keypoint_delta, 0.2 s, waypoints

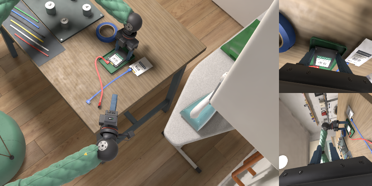R -1 1213 574, 11 0 99, 0 100 0, 26. L 31 1420 928, -18 97 -18, 71 0 -70, 69. Camera 1438, 7 89 45, 100 -8 0

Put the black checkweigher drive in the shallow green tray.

R500500500500500500500500500 L500500500493501507507501493
